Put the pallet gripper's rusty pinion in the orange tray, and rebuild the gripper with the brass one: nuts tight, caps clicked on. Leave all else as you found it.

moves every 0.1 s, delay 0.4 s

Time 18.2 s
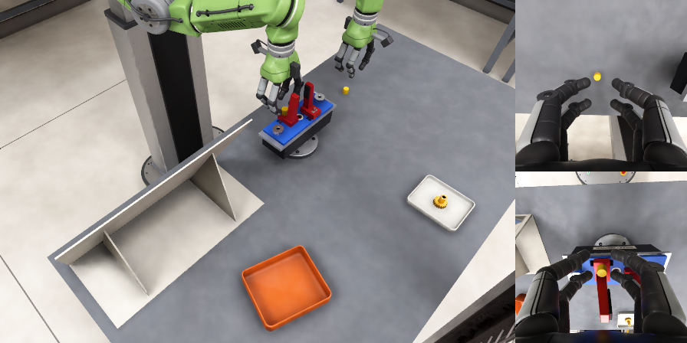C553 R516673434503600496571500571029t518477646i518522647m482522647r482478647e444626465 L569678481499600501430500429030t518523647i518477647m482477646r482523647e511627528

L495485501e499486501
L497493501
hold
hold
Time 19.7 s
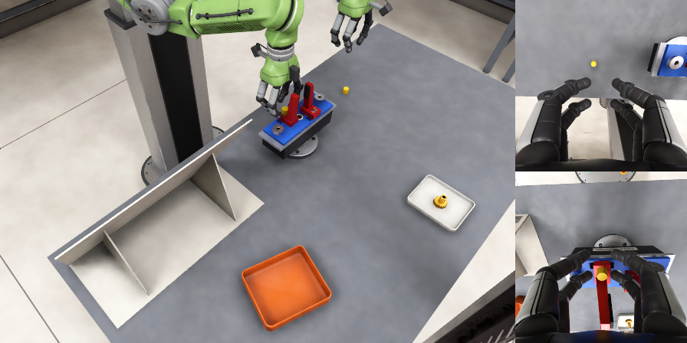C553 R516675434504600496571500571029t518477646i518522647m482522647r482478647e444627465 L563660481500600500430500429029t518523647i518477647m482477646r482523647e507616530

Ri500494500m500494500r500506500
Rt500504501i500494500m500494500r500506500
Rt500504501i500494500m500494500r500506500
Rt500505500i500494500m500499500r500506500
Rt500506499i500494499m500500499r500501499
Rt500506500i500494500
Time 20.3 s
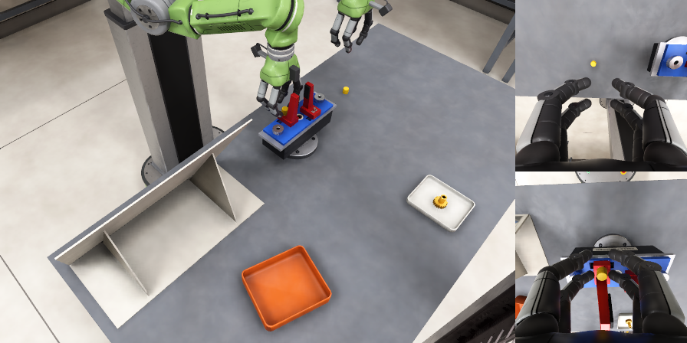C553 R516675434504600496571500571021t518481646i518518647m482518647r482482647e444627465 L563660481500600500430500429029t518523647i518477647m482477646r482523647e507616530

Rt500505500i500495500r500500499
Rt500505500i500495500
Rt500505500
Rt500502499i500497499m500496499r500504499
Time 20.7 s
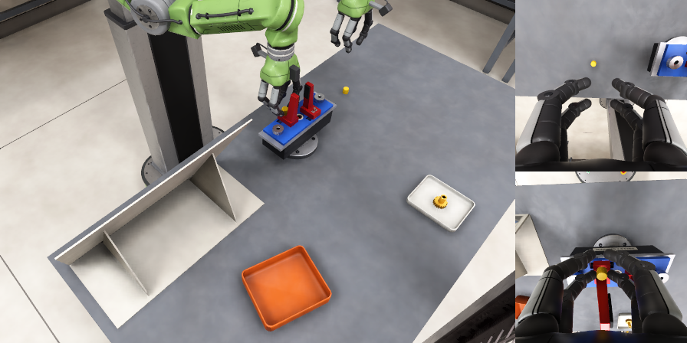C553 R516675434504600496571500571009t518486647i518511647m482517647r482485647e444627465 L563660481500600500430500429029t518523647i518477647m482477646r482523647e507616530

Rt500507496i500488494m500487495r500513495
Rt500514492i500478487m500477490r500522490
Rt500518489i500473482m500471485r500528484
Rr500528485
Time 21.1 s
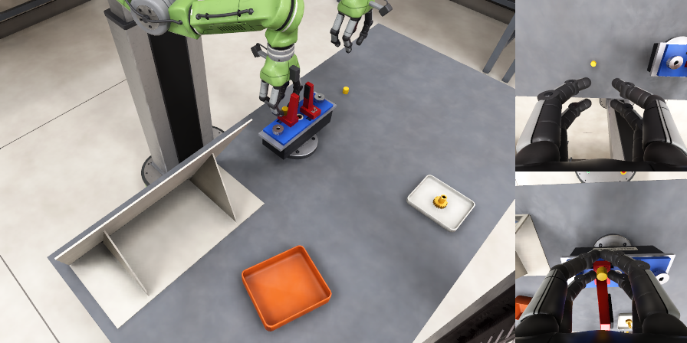C553 R516675434504600496571500571000t518492647i518506647m482517647r482485647e444627465 L563660481500600500430500429029t518523647i518477647m482477646r482523647e507616530

Ri500474484
Rr500527486
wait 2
R499495501
R499492501
R499490500
R498492501
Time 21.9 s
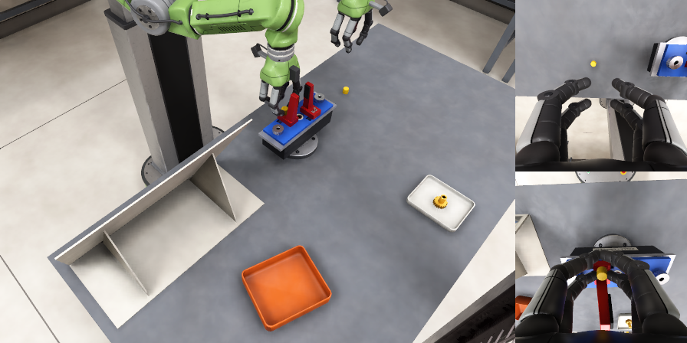C553 R516675434503600496571500571000t518494645i518504645m482515646r482487646e444627465 L563660481500600500430500429029t518523647i518477647m482477646r482523647e507616530

hold
hold
hold
R496495497
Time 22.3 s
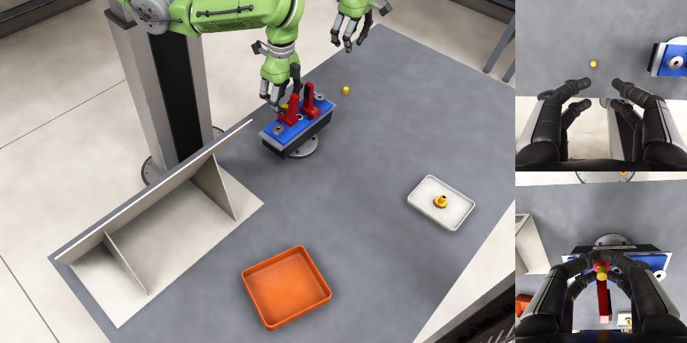C553 R516672434504600496571500571000t518494645i518504645m482515646r482487646e444626465 L563660481500600500430500429029t518523647i518477647m482477646r482523647e507616530

R491492494
R482494489
R476497486
R476499493e484498504
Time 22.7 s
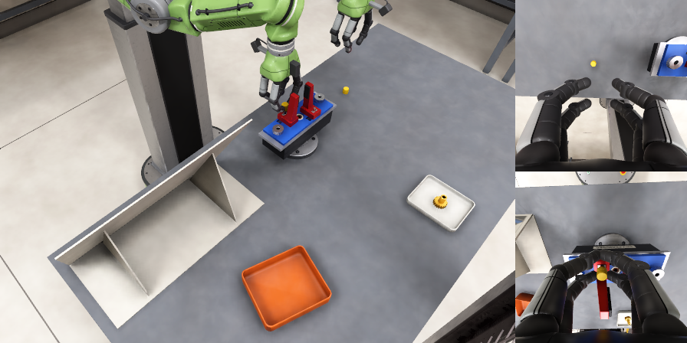C553 R516672434504600496571500571000t518494645i518504645m482515646r482487646e444626465 L563660481500600500430500429029t518523647i518477647m482477646r482523647e507616530

R480500506
R487501525
R493502538
R496510541
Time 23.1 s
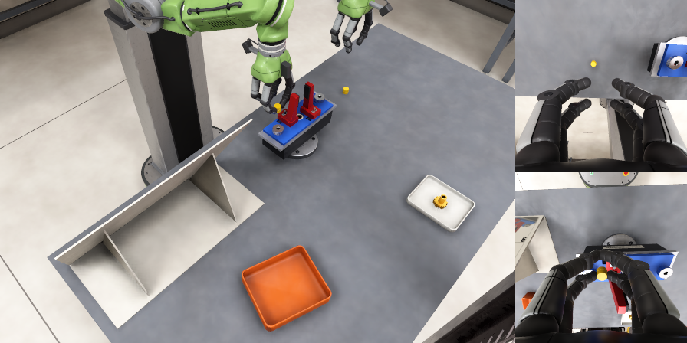C553 R510669429504600496571500571000t518494645i518504645m482515646r482487646e440626465 L563660481500600500430500429029t518523647i518477647m482477646r482523647e507616530

R498522537
R499536525
R499547514
R499550505
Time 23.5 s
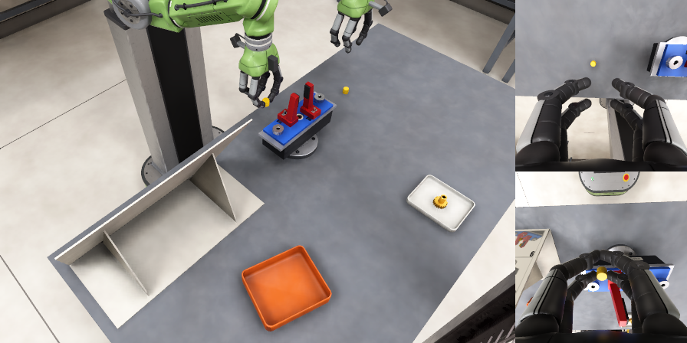C553 R504670438504600496571500571000t518494645i518504645m482515646r482487646e433626470 L563660481500600500430500429029t518523647i518477647m482477646r482523647e507616530

R499548501
R499539500m500473486
R499528500
R499518500
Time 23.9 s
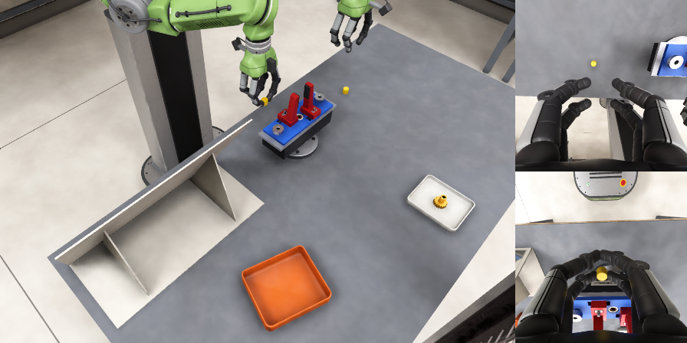C553 R504684449503600496571501571000t518494645i518504645m482515646r482487646e429633473 L563660481500600500430500429029t518523647i518477647m482477646r482523647e507616530

R498512500
R499506500
hold
hold
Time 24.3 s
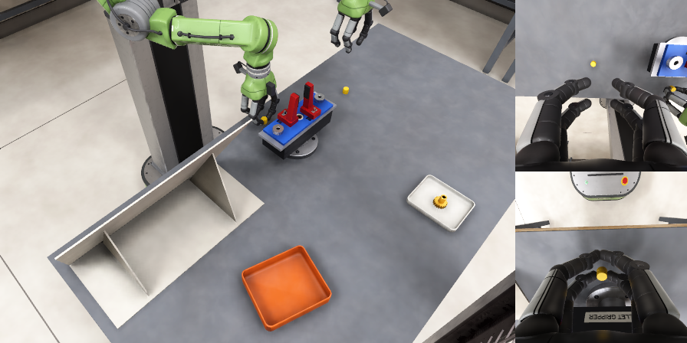C553 R504701450503600496571501571000t518494645i518504645m482515646r482487646e428637473 L563660481500600500430500429029t518523647i518477647m482477646r482523647e507616530

hold
hold
R500500500500499500500t500514492i500478486m500476488r500524487
Rt500502498i500493495m500488495r500511495
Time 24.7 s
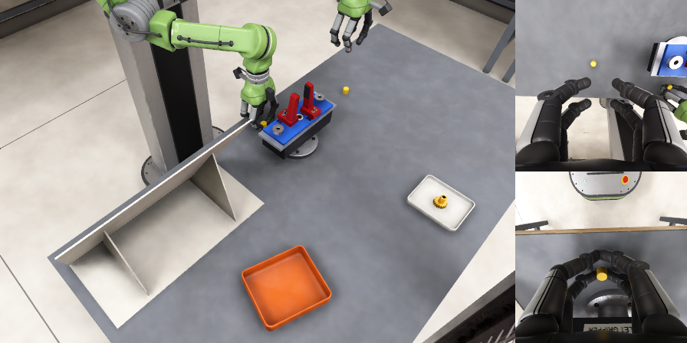C553 R504704450503600496571500571000t518494645i518504645m482515646r482487646e427638473 L563660481500600500430500429029t518523647i518477647m482477646r482523647e507616530

Rt500489501i500512501m500502500r500496500
Rt500484502i500518502m500508501r500491501
Ri500517502m500508501r500490501
R498498501t500490501i500512501
R498489501t500493501i500508501m500502500r500497500
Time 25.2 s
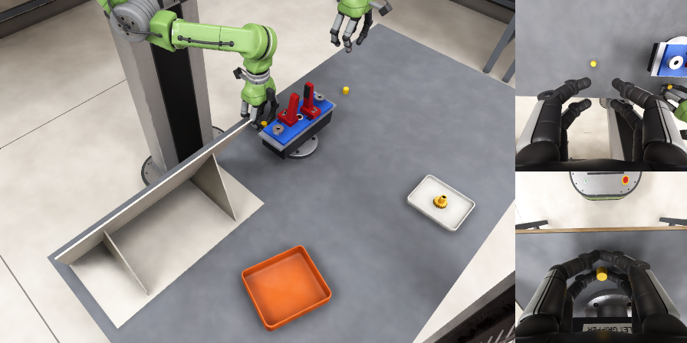C553 R504704450503600496570500571000t518492645i518504645m482515646r482487646e428638473 L563660481500600500430500429029t518523647i518477647m482477646r482523647e507616530

R499477500t500497500
R502464498t500501500i500501500r500501500
R504454496i500499500
R507447494t500502500
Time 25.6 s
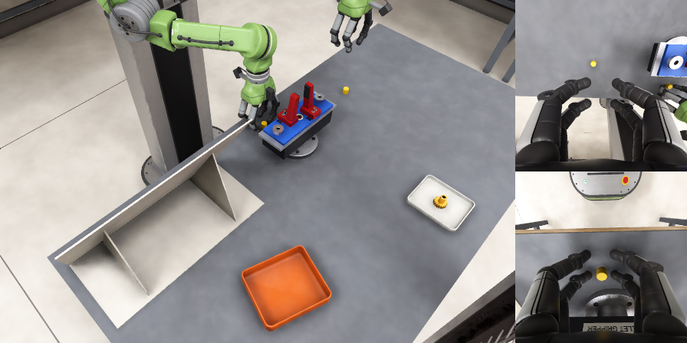C553 R504704450503600497570500571029t518477647i518522646m482523647r482477647e428638473 L563660481500600500430500429029t518523647i518477647m482477646r482523647e507616530

R508445493501501501500e519477494
R509445492502501502500
R510446491
R514450486501500502500
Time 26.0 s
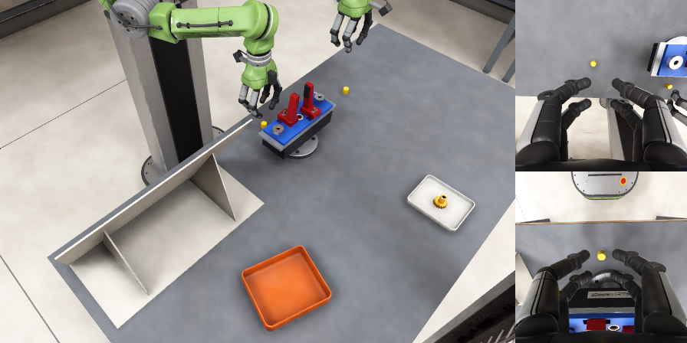C553 R505687448504600496570500571031t518477647i518524647m482523647r482477647e429635473 L563660481500600500430500429029t518523647i518477647m482477646r482523647e507616530

R520457480501500502500e532466486
R526471471501500502500e536468482
R530484466
R528492467
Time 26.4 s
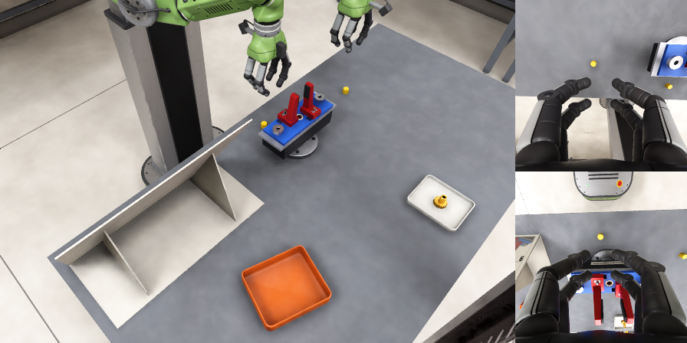C553 R509664445503600498571499571029t518478647i518523647m482523647r482478647e436625470 L563660481500600500430500429029t518523647i518477647m482477646r482523647e507616530

R523496472500500500500
R516498480
R510498488
R503499495
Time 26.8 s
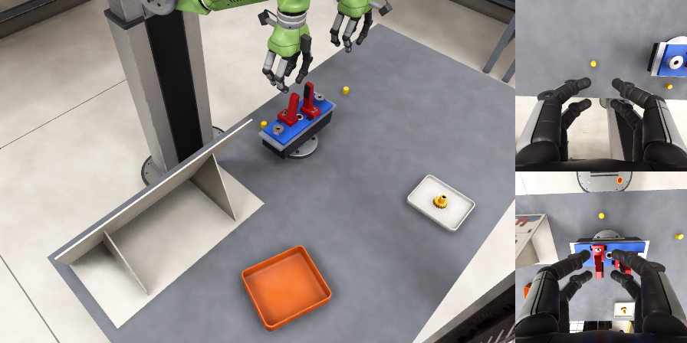C553 R521654432500600500571500571029t518478647i518523647m482523647r482478647e451613462 L563660481500600500430500429029t518523647i518477647m482477646r482523647e507616530

hold
hold
hold
R500500500
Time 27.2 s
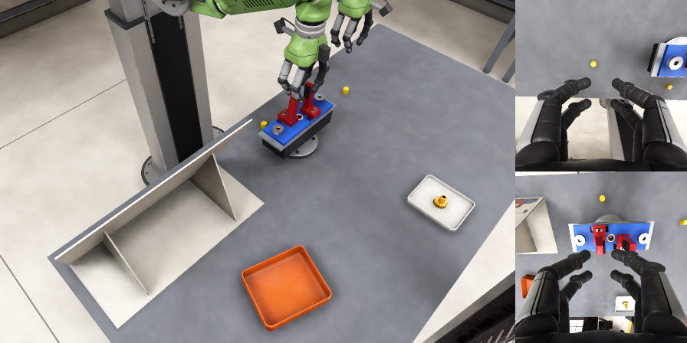C553 R528653424499600500571500571029t518478647i518523647m482523647r482478647e460609456 L564660481500600500430500429029t518523647i518477647m482477646r482523647e507616530

hold
hold
hold
hold
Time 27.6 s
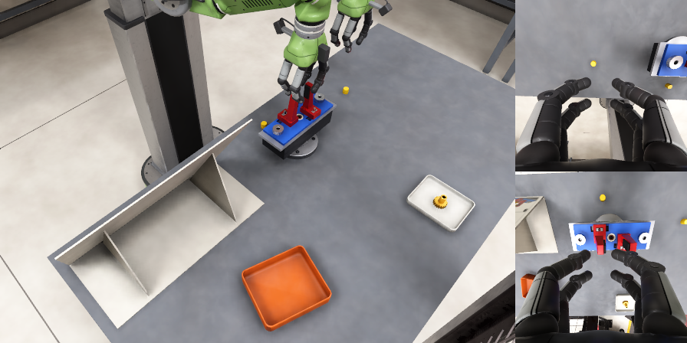C553 R527653424500600500571500571029t518478647i518523647m482523647r482478647e460610456 L563660481500600500430500429029t518523647i518477647m482477646r482523647e507616530

hold
R498506501500501500500
R498513501
R498516501
R499515501
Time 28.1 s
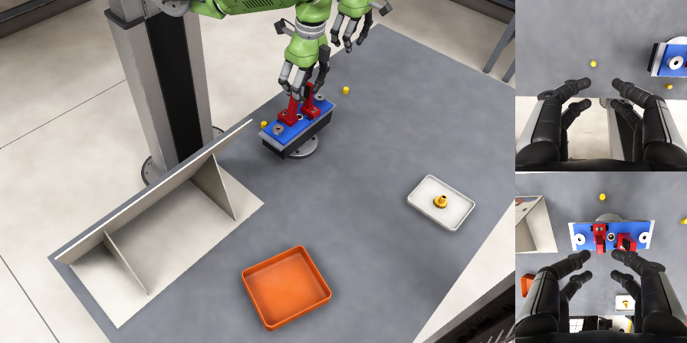C553 R528653424500600500571500571029t518478647i518523647m482523647r482478647e460610456 L563660481500600500430500429029t518523647i518477647m482477646r482523647e507616530

R499512500500501499500
R499509501
hold
R498501501
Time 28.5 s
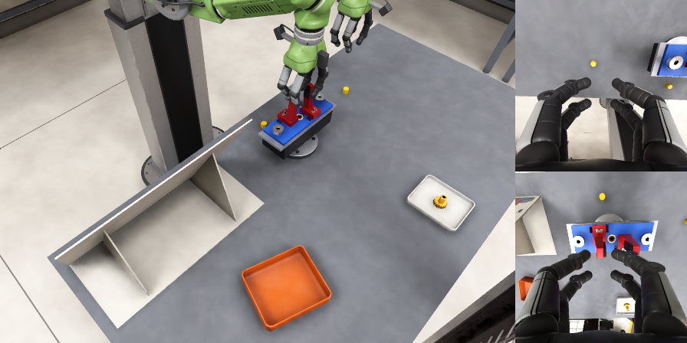C553 R527657424500600500571500570029t518478647i518523647m482523647r482478647e459612457 L563660481500600500430500429029t518523647i518477647m482477646r482523647e507616530

hold
hold
hold
hold
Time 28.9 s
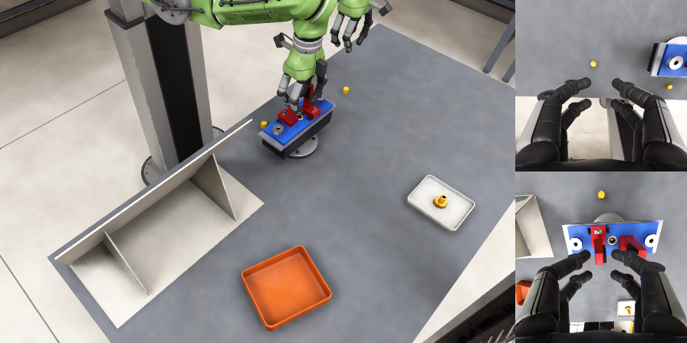C553 R527662424500600500572500570029t518478647i518523647m482523647r482478647e459615457 L563660481500600500430500429029t518523647i518477647m482477646r482523647e507616530

hold
Rt500505500i500495500m500495500r500505500
hold
Rt500505500i500495500m500495500r500505500
Rt500505500i500495500m500495500r500505500
Rt500505500i500495500m500495500r500505500
Rt500505500i500495500m500495500r500505500
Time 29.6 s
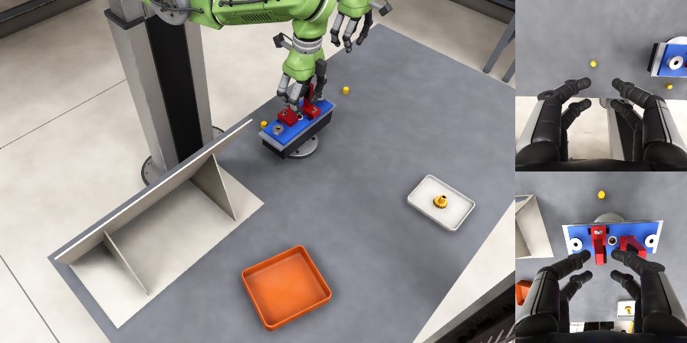C553 R527662424500600500572500570027t518479647i518522647m482522647r482479647e459615457 L563660481500600500430500429029t518523647i518477647m482477646r482523647e507616530

Rt500500499i500499500m500495500r500505500
Rt500500499m500495500r500505500
Rm500495500r500505500
Rm500495500r500505500
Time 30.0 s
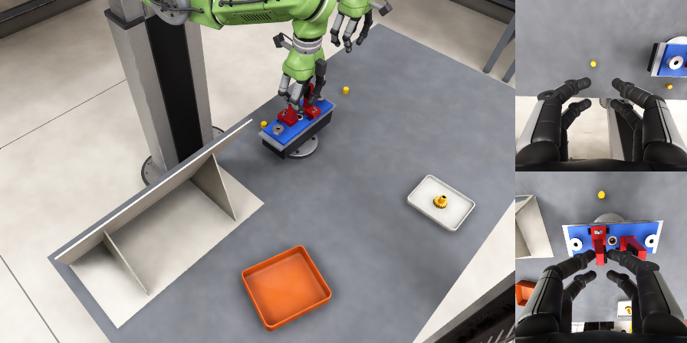C553 R527662424500600500572500570015t518485647i518516647m482515647r482485647e459615457 L563660481500600500430500429029t518523647i518477647m482477646r482523647e507616530

Rm500495500r500505500
Rt500513495i500479491m500482491r500518491
Rt500526486i500462477m500466476r500534475
Rt500535477i500452463m500456461r500544460
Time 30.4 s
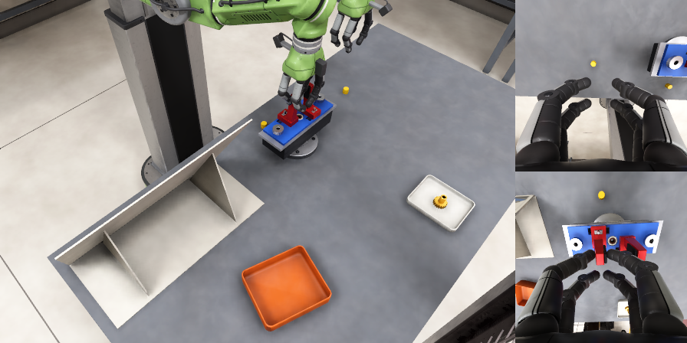C553 R527662424500600500572500570015t518485647i518516647m482509647r482491647e459615457 L563660481500600500430500429029t518523647i518477647m482477646r482523647e507616530

Ri500454464r500543462
Rt500534478i500453464
hold
R499495500 L498499498
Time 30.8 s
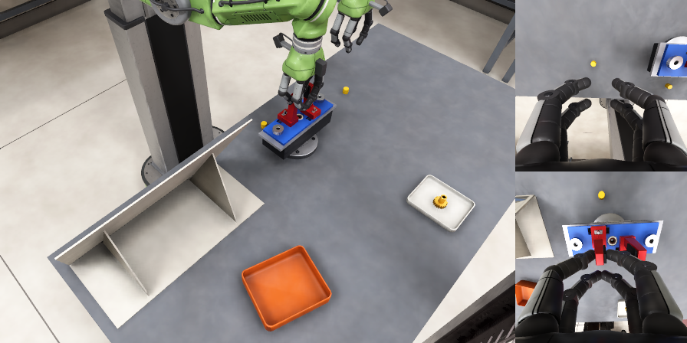C553 R527662424500600500572500570011t518486646i518513646m482505646r482495646e459615457 L563660481500600500430500429029t518523647i518477647m482477646r482523647e507616530

R499489500 L496497492
R499484500 L494495486e503493493
R499482500 L493494481e503491491
R498484498 L492493476
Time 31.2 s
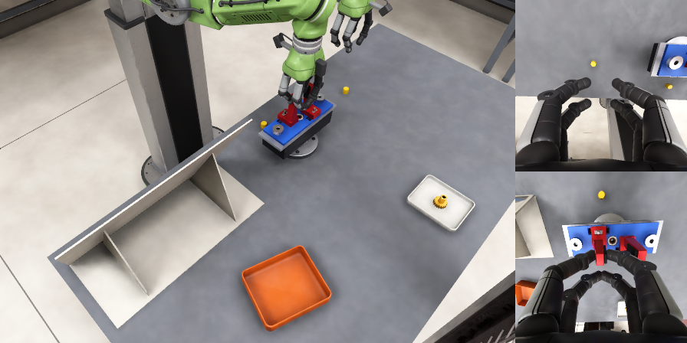C553 R527662424500600500572500570009t518488645i518513646m482505645r482496645e459615457 L563660481500600500430500429029t518523647i518477647m482477646r482523647e507616530

R498487493 L490492472
R497491483 L488491470
R495495471 L485491469499501500500
R493499461500504501500 L481493470
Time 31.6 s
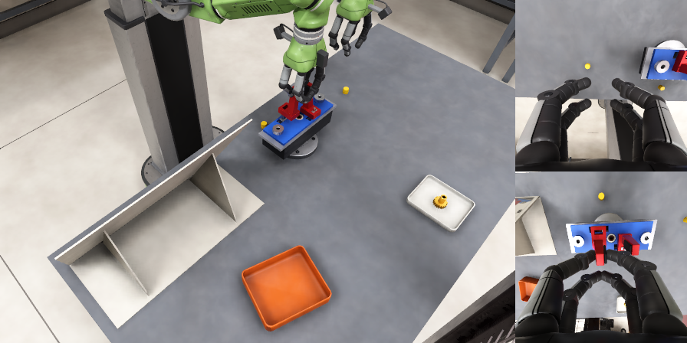C553 R527655424501600500572500570009t518488645i518513646m482505645r482496645e459612457 L561659474500600500430500429029t518523647i518477647m482477646r482523647e508614527

R492499453500510500500 L478494472
R491499451500515500500 L475495474
R492499455500518500500 L473496477
R493498459499518500500 L472497480
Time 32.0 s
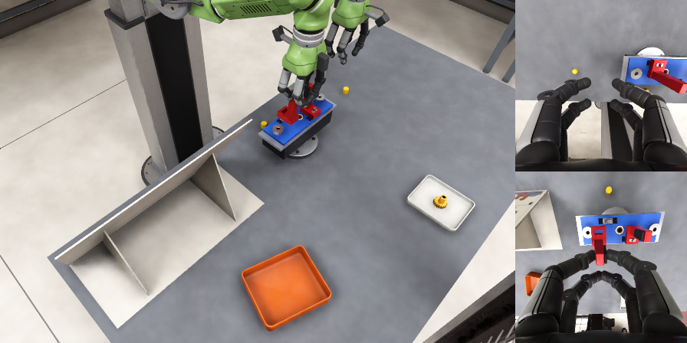C553 R526653415500600500572500569009t518488645i518513646m482505645r482496645e460609453 L556655461500600500429500429029t518523647i518477647m482477646r482523647e509611520

R493498462499518499500 L472497482
R493499463499519499500 L474498484
R494501464499519500500e505489477 L477498486
R495506465499518500500 L481498488
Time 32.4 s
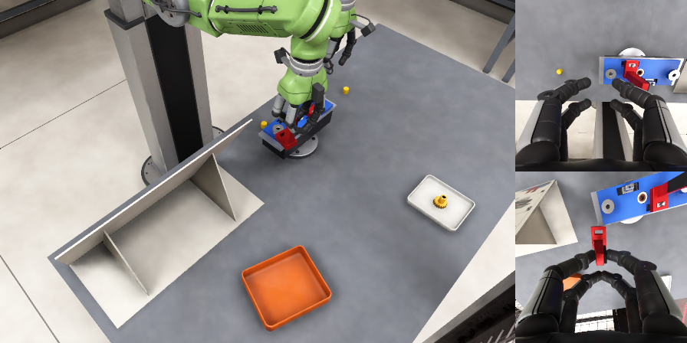C553 R523653395500600501586500551009t518488645i518513646m482505645r482496645e463607442 L545654450500600500429500429029t518523647i518477647m482477646r482523647e508611515

R495515466499518500500 L485499491
R495528473499517500500 L489499494
R497540483499515499500 L492499496
R498547493499511499500 L495499499
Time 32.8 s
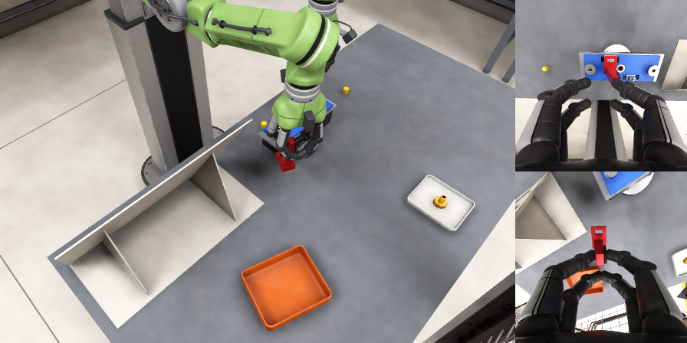C553 R520654378499600501597500526009t518488645i518513646m482505645r482496645e465603432 L535653443500600500429500429029t518523647i518477647m482477646r482523647e505611511

R499548499 L498499501
R500542502
R500533503
R500522503499500499500
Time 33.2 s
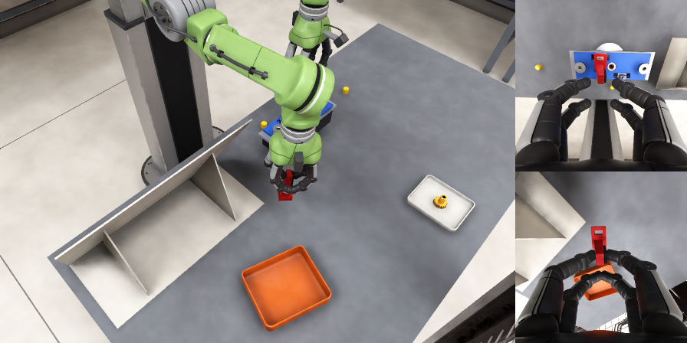C553 R519668367499600501600501503009t518488645i518513646m482505645r482496645e467603425 L531653440500600500429500429029t518523647i518477647m482477646r482523647e503611510

R499515503
R500507502
hold
hold
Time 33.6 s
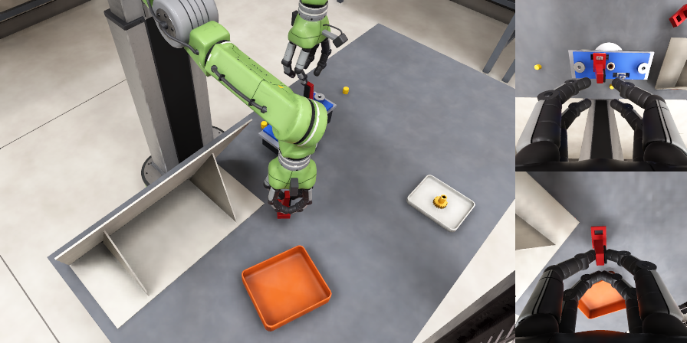C553 R519684367499600501600501501009t518488645i518513646m482505645r482496645e467606423 L530653440500600500429500429029t518523647i518477647m482477646r482523647e503611510

R499499502
hold
hold
hold
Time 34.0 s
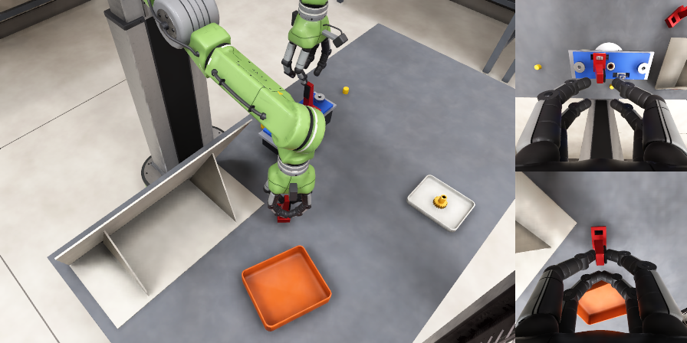C553 R519687367500600500600500501009t519488645i518513646m482505645r482496645e468606423 L530653440500600500429500429029t518523647i518477647m482477646r482523647e503611510

hold
L500499502
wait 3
L500506502
L500513502
L500516502
L500515502500499499500
L499512501
